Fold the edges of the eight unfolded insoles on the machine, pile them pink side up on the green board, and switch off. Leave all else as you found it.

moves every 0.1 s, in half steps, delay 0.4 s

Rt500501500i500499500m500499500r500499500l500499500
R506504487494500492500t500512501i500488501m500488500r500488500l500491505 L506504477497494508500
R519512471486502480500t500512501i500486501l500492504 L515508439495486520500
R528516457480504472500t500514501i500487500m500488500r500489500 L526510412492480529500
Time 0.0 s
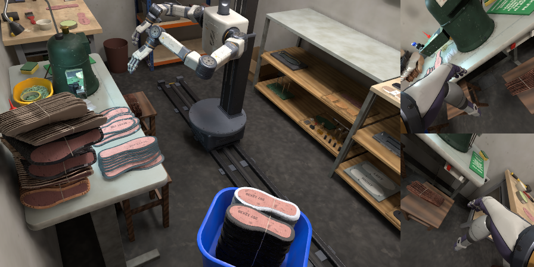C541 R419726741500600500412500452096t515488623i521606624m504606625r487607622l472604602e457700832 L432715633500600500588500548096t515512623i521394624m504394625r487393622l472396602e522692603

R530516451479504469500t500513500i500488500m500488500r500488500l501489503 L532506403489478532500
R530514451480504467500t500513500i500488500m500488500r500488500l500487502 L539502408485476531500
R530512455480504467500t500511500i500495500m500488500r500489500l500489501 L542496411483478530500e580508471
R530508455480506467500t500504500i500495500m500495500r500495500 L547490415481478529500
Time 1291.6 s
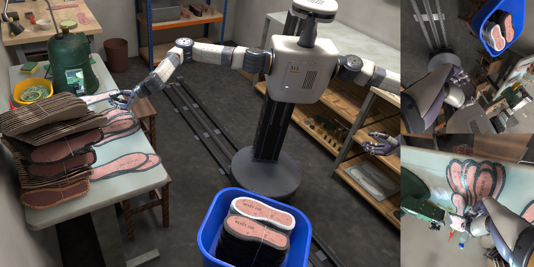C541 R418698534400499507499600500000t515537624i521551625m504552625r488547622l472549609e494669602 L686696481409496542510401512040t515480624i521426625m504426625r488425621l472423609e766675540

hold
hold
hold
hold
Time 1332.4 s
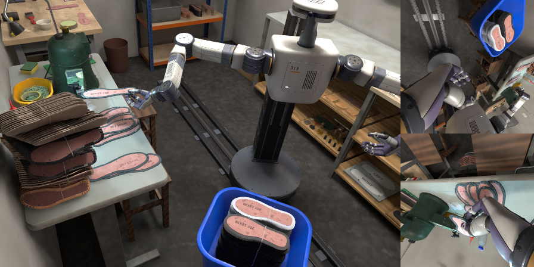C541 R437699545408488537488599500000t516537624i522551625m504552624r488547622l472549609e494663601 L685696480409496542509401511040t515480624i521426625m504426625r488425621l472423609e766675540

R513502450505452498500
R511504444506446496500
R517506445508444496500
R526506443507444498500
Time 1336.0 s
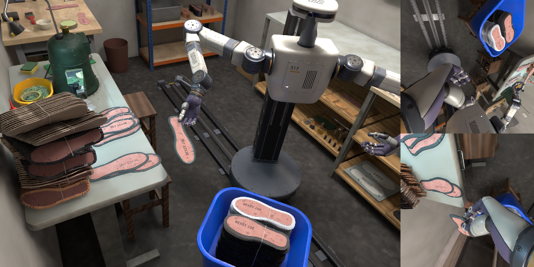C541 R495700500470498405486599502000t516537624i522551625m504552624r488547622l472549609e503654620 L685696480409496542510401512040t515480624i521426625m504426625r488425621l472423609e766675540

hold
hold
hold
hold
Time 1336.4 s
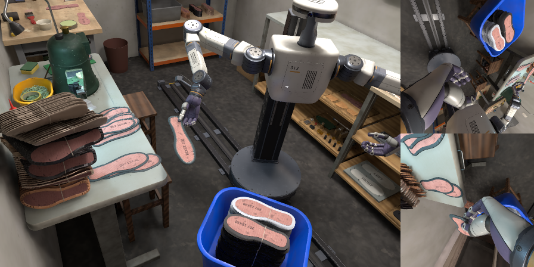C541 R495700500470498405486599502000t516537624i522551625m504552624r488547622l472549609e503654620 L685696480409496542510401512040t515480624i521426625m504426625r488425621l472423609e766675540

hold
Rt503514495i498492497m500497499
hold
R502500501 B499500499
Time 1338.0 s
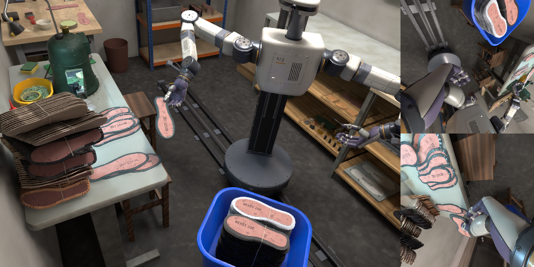C541 R471700544456498410486599505000t516537624i520551626m504552624r488547622l472549609e496654667 L656696497416496555511401510040t515480624i521426625m504426625r488425621l472423609e742675545

B451448445
B453447445
B456445445
Rt502513495i500492497 B460446448
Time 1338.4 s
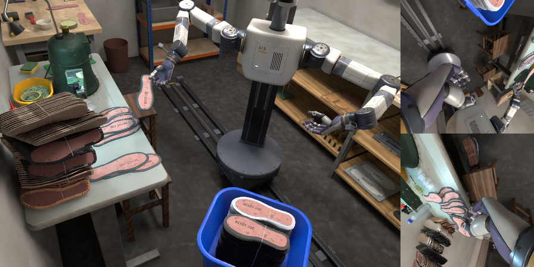C541 R451700586445498417487599506000t516537624i520551626m504552624r488547622l472549609e492654700 L629696515424496565512401508040t515480624i521426625m504426625r488425621l472423609e722675550

B464448451
B469450454
B475454458
B479459463
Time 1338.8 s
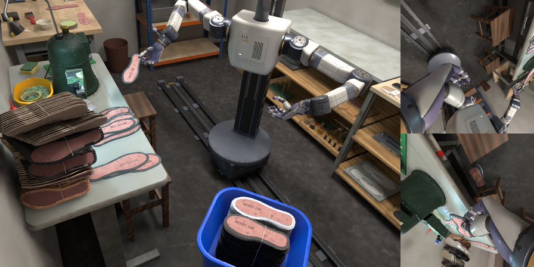C541 R429700646431498428488599508000t516537624i520551626m504552624r488547622l472549609e490654755 L590696543438496578514401506040t515480624i521426625m504426625r488425621l472423609e685675562

B483466469
B487472475
B491479482
B494487488
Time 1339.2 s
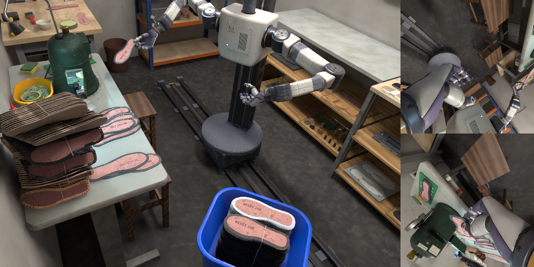C541 R415700689422498438490599510000t515537624i521551626m504552624r488547622l472549609e490654787 L562696566448496586514401504040t515480624i521426625m504426625r488425621l472423609e660675571

hold
hold
hold
hold
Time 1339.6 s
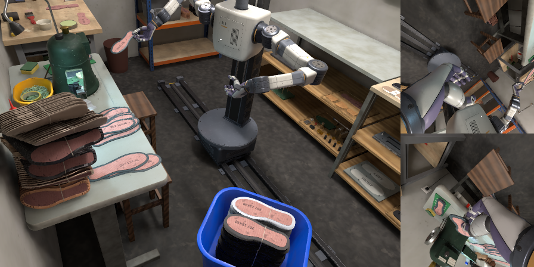C541 R411700709418498443490599510000t515537624i521551626m504552624r488547622l472549609e491654800 L549696578454496589515401503040t515480624i521426625m504426625r488425621l472423609e649675575

hold
hold
R500500500
hold
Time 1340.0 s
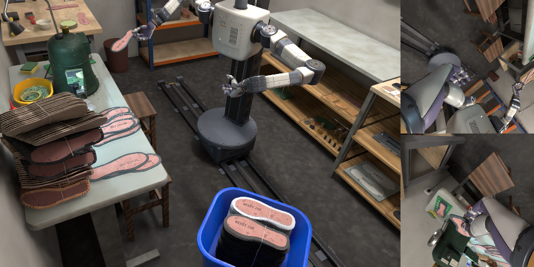C541 R410700711417498444490599511000t515537624i521551626m504552624r488547622l472549609e491654802 L548696579455496589515401503040t515480624i521426625m504426625r488425621l472423609e648675576

hold
hold
hold
hold
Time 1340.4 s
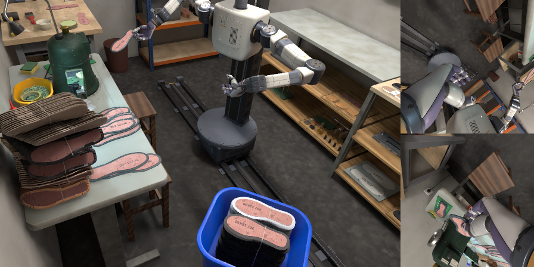C541 R410700712417498444490599511000t515537624i521551626m504552624r488547622l472549609e491654802 L548696579455496589515401503040t515480624i521426625m504426625r488425621l472423609e648675576

hold
hold
hold
hold
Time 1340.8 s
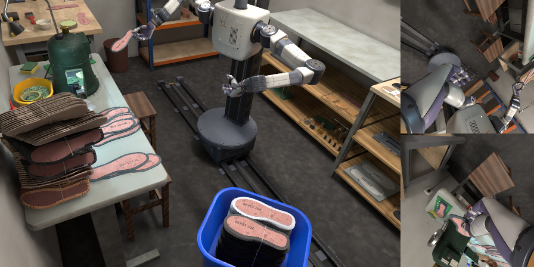C541 R410700712417498444490599511000t515537624i521551626m504552624r488547622l472549609e491654802 L548696579455496589515401503040t515480624i521426625m504426625r488425621l472423609e648675576

hold
hold
hold
hold
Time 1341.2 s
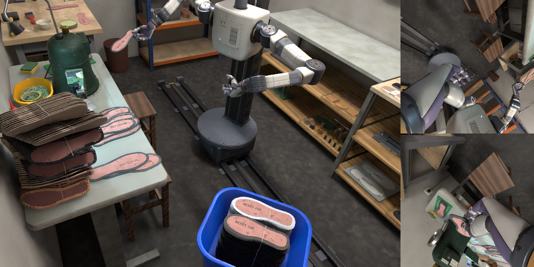C541 R410700712417498444490599511000t515537624i521551626m504552624r488547622l472549609e491654802 L548696579455496589515401503040t515480624i521426625m504426625r488425621l472423609e648675576

hold
hold
hold
hold
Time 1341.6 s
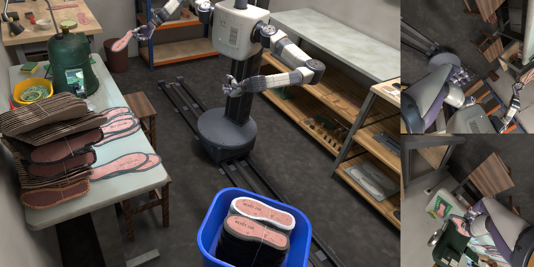C541 R410700712417498444490599511000t515537624i521551626m504552624r488547622l472549609e491654802 L548696579455496589515401503040t515480624i521426625m504426625r488425621l472423609e648675576

hold
hold
hold
hold
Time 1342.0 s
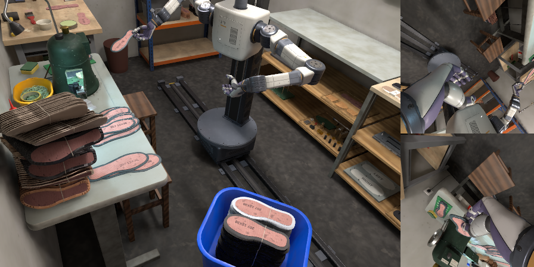C541 R410700712417498444490599511000t515537624i521551626m504552624r488547622l472549609e491654802 L548696579455496589515401503040t515480624i521426625m504426625r488425621l472423609e648675576

hold
hold
hold
hold
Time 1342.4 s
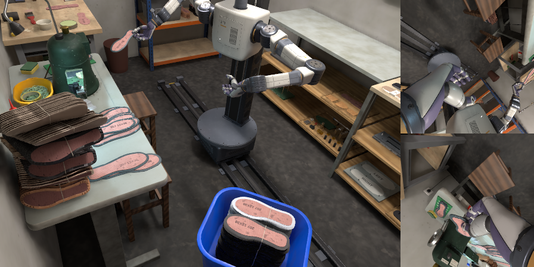C541 R410700712417498444490599511000t515537624i521551626m504552624r488547622l472549609e491654802 L548696579455496589515401503040t515480624i521426625m504426625r488425621l472423609e648675576

hold
hold
hold
hold
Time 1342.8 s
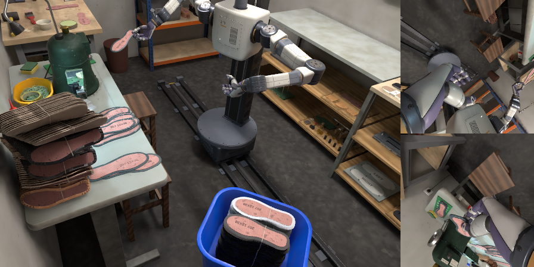C541 R410700712417498444490599511000t515537624i521551626m504552624r488547622l472549609e491654802 L548696579455496589515401503040t515480624i521426625m504426625r488425621l472423609e648675576

hold
hold
hold
hold
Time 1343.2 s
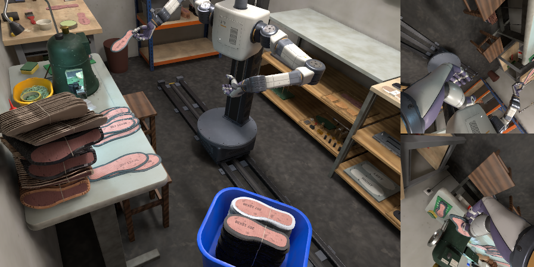C541 R410700712417498444490599511000t515537624i521551626m504552624r488547622l472549609e491654802 L548696579455496589515401503040t515480624i521426625m504426625r488425621l472423609e648675576

hold
R475512498497514497500
R450524497492530493500t501512496
R434532494490538492500
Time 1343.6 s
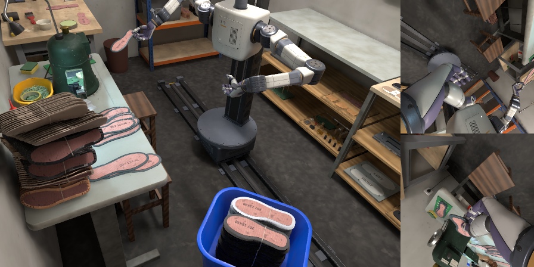C541 R410700712417498444490599511000t515537624i521551626m504552624r488547622l472549609e491654802 L548696579455496589515401503040t515480624i521426625m504426625r488425621l472423609e648675576

R434532496490540492500
R436530497490540492500
R436530497490540492500
R432532493492536493500
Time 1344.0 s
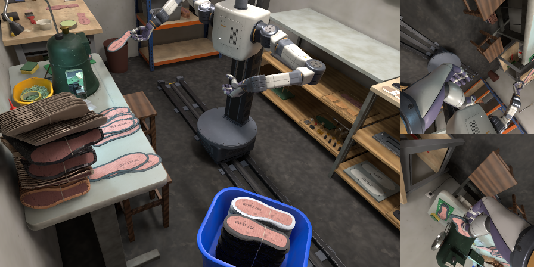C541 R406702712412499452494599509000t515537624i521551626m504552624r488547622l472549609e485657800 L548696579455496589515401503040t515480624i521426625m504426625r488425621l472423609e648675576

R429536490492532493500
R423542484493524495500
R419550476495516496500
R416554469
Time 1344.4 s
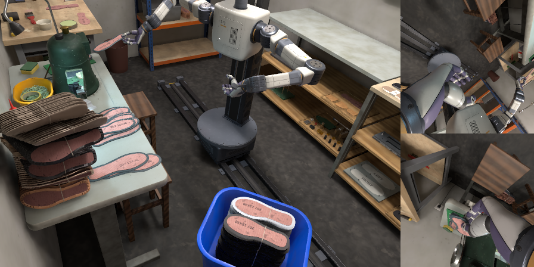C541 R390709712402502480501600502000t515536624i521551625m504552624r488547622l472549609e466663788 L548696579455496589515401503040t515480624i521426625m504426625r488425621l472423609e648675576

R417558465
R432554470500500500500
R448546478
R465538484
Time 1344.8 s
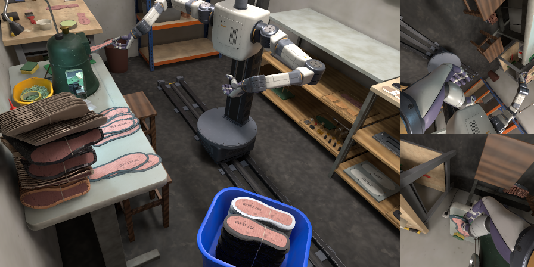C541 R374718709400504495504600498000t515536624i521551625m504552625r488547622l472549609e454666775 L548696579455496589515401503040t515480624i521426625m504426625r488425621l472423609e648675576

R478530490
R491520495
hold
hold
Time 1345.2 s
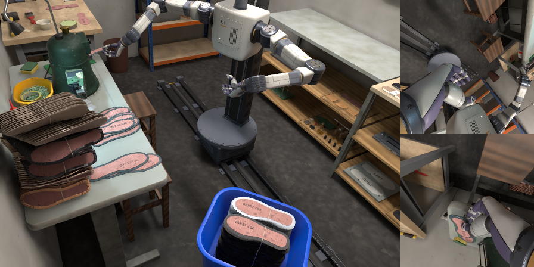C541 R362728704400504496504600498000t515537624i521551625m504552625r488547622l472549609e448669767 L548696579455496589515401503040t515480624i521426625m504426625r488425621l472423609e648675576

R500500500
hold
Rt503512496m500496498
Rt502507498i500495499m500498499
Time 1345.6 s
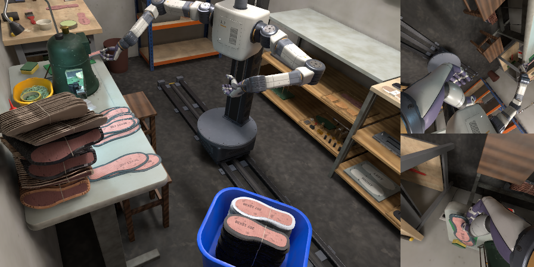C541 R359732703400504496504600498000t515537624i521551626m504552625r488547622l472549609e446671763 L548696579455496589515401503040t515480624i521426625m504426625r488425621l472423609e648675576

Rt500501500i500499500m500499500
Rt500498500i500502500m500502500r500502500l500502500
Rt500496500i500505500m500504500r500504500l500504500
Rt500493500i500510500m500510500r500514501l500508500
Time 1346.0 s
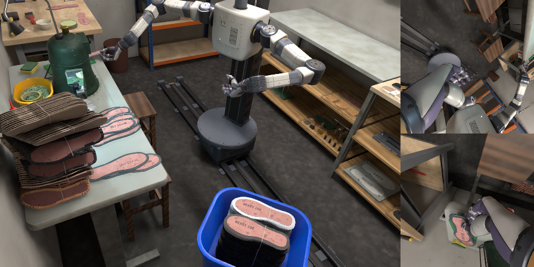C541 R359732703400504496505600498000t515537624i521551626m504552625r488547622l472549609e446671763 L548696579455496589515401503040t515480624i521426625m504426625r488425621l472423609e648675576

Rt500491500i500516500m500511501r500514500l500514500
Rt500496500
Rt499500500i500506499r500507499
Rt500502500l500505500
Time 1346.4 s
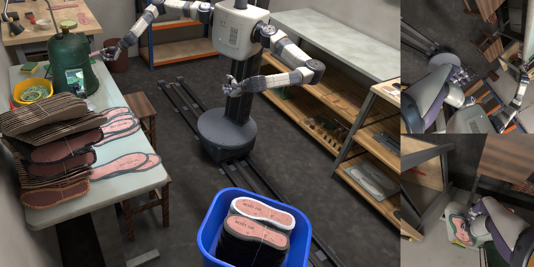C541 R359732703400504496505600498004t515534624i521551626m504554625r488549622l472551609e446671763 L548696579455496589515401503040t515480624i521426625m504426625r488425621l472423609e648675576

Ri500499500r500505500
hold
hold
Rr499503501
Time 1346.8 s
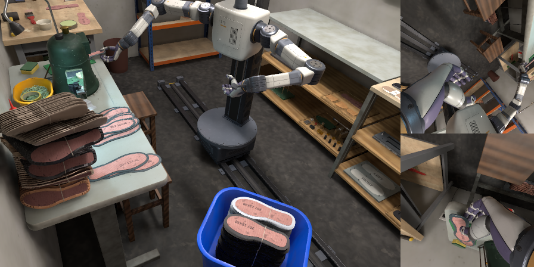C541 R359732703400504496505600498022t515528624i521566625m504565626r488563621l472565609e446671763 L548696579455496589515401503040t515480624i521426625m504426625r488425621l472423609e648675576

hold
R506500502503498497500
R520498503506490487500r500503501
R537494504509482480500r500502501
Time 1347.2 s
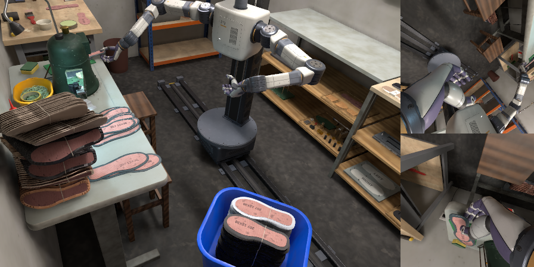C541 R359732703400504495505600497021t515529624i521565626m504565626r488565621l472567609e446671763 L548696579455496589515401503040t515480624i521426625m504426625r488425621l472423609e648675576

R545490505510478476500r500499500
R542490506512478477500r500498500
R532490511512478477500
R521490520513478475500
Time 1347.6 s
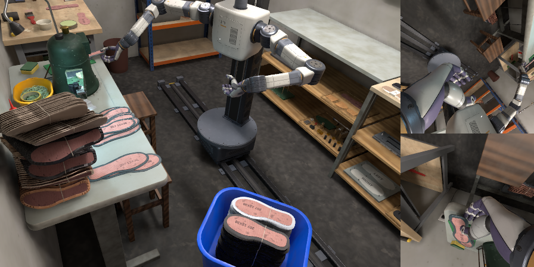C541 R361732703401508493508600500021t515529624i521565626m504565626r487567622l472567609e447670765 L548696579455496589515401503040t515480624i521426625m504426625r488425621l472423609e648675576

R501486534513480475500
R485482543511478474500
R477484549511478474500
R477484549512478477500
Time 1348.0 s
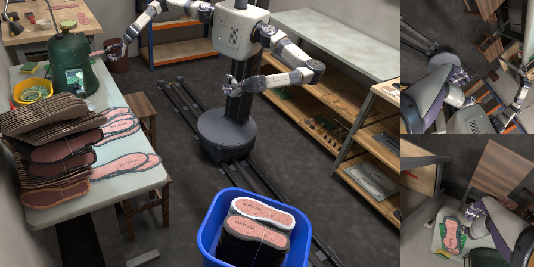C541 R370730704406527478525596511021t515529624i521565626m504565626r487566622l472567609e452667773 L548696579455496589515401503040t515480624i521426625m504426625r488425621l472423609e648675576

R477484549512478477500
R481484542509480480500
R490492524506488487500
hold
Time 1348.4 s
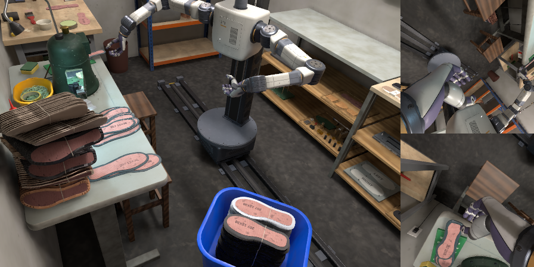C541 R368728712417545468539589524021t515529624i521565626m504565626r487566622l472567609e454666775 L548696579455496589515401503040t515480624i521426625m504426625r488425621l472423609e648675576

hold
hold
hold
R500500500
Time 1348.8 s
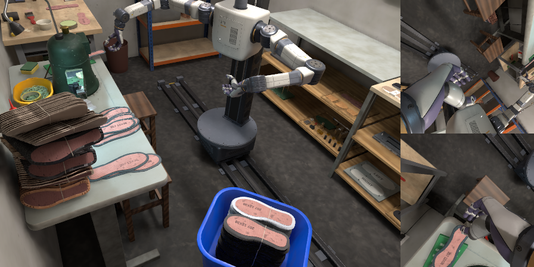C541 R365726719426556462546583533021t515529624i521565626m504565626r487566622l472567609e453666774 L548696579455496589515401503040t515480624i521426625m504426625r488425621l472423609e648675576

hold
hold
hold
R490500492 L524514468480490495500
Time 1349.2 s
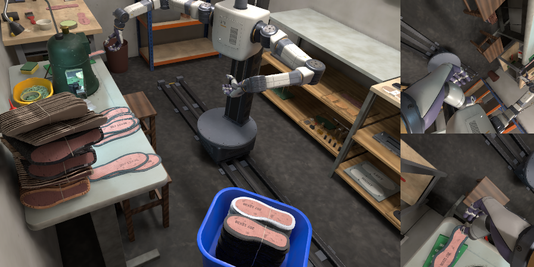C541 R365726719426556462545583534021t515529624i521565626m504565626r487566622l472567609e453666774 L548696579455496589515401503040t515480624i521426625m504426625r488425621l472423609e648675576

R478500484498502499500 L550528435463478491500
R473498480 L573534413451472487500
R473498480 L581534414450474487500
R471500479 L587532416448478484500
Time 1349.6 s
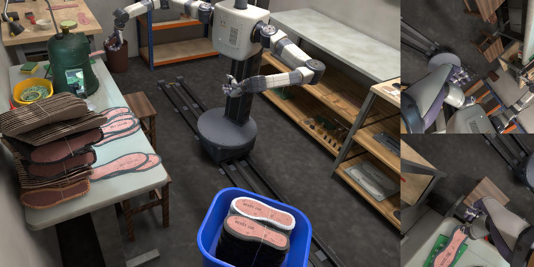C541 R365726719426556462545583534021t515529624i521565626m504565626r487566622l472567609e453666774 L548696579454497589514401504040t515480624i521426625m504426625r488425621l472424609e649674576

R470502477 L592528420448480484500
R468500476e477498462 L600524420449482482500
R469498474e476496460 L605520424451486483500
R467498472 L607514431453488482500
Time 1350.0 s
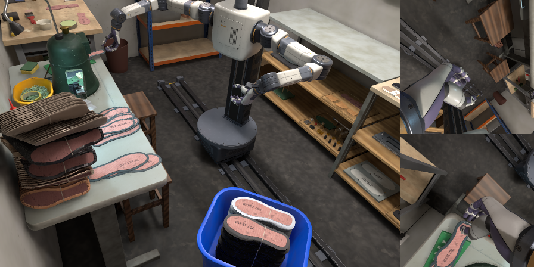C541 R361726715426556462546583532021t515529624i521565626m504565626r487566622l472567609e450666770 L559703564442524578505406533040t515480624i521426625m504426625r488425621l472424609e658670582

R467502472 L609512436454490480500e547480554
R466502471 L614506440453492477500
R467500474 L616502447455494476500
R467498474 L620498453456496474500
